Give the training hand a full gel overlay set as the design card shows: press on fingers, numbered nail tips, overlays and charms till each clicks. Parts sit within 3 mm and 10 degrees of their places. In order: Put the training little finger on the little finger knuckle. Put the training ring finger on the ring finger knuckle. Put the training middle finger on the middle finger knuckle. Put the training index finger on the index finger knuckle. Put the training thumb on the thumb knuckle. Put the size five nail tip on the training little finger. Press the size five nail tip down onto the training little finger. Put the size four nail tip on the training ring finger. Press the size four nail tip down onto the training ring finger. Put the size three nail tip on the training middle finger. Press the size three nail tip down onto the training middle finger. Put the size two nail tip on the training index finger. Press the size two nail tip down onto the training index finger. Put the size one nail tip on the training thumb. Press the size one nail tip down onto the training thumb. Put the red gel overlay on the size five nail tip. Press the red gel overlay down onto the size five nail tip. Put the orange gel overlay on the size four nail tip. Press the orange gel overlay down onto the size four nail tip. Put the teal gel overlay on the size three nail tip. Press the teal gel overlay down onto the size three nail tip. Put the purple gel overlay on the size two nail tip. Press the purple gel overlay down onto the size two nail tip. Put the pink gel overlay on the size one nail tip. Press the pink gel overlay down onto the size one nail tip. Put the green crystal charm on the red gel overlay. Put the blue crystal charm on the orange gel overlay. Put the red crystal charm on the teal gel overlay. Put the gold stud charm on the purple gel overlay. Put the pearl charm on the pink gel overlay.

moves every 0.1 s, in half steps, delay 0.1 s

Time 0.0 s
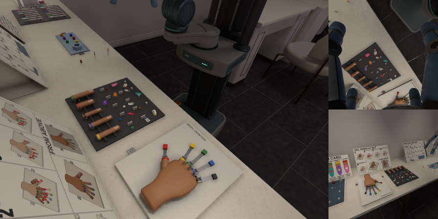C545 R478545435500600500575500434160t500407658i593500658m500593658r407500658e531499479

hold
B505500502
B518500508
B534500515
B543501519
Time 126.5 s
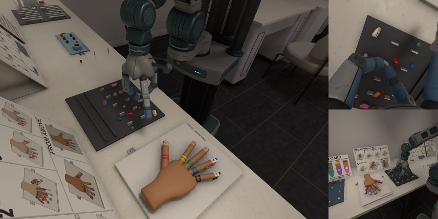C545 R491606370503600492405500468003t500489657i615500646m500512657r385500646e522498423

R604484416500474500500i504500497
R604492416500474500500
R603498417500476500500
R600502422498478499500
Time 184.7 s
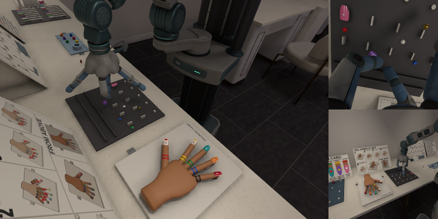C545 R458608376501600500515500401008t500487657i624500638m500514657r376500638e492504425

R487512506
hold
R499500502502500501500
hold
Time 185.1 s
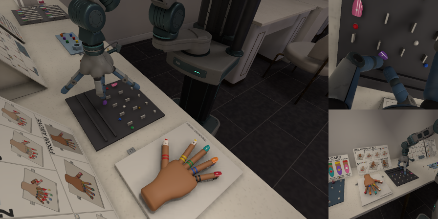C545 R454611378501600500519499402008t500487657i624500638m500514657r376500638e490505425

hold
R503518499
R503536499500502500500
R500540500
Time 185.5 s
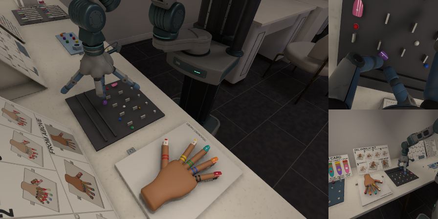C545 R454612378500600500519500402008t500487657i624500638m500514657r376500638e489505425

R499532502
R500522500
R500514500
R500506500
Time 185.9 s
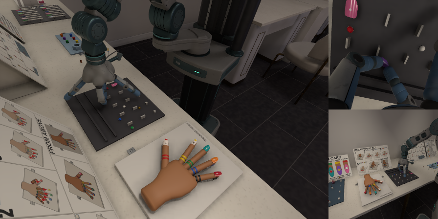C545 R454619378500600500518500402008t500487657i624500638m500514657r376500638e487507422

hold
hold
Rt500504500m500495500
hold
Rm500495500
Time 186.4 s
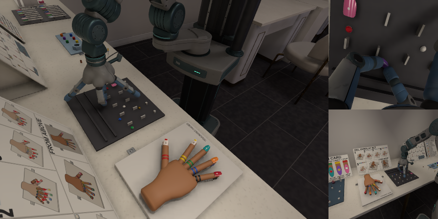C545 R454620378500600500518500402006t500488657i624500638m500513657r376500638e487508421

Rt500501500m500498499
Rt500503498i498500502m500494497r502500502
Ri495500504r504500504
Ri494500505r505500505
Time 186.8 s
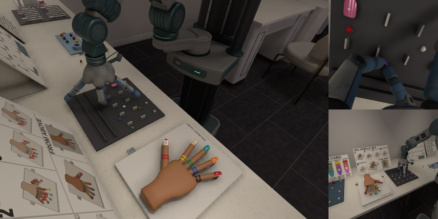C545 R454620378500600500518500402004t500489658i624500638m500511658r376500638e487508421

Ri495500505r505500504
R500492500i493500505
R503472499500498500500
R514456493500488500500r505500504
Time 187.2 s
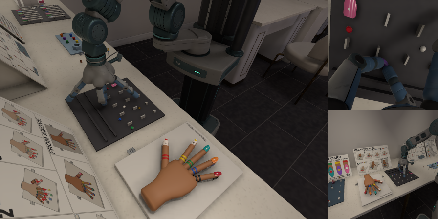C545 R454619378500600500518500402004t500489657i617500644m500511658r382500643e487507422

R534448482500472500500i496500503r506500504
R554452469500454500500
R573460460500438500500
R583470455500430500500
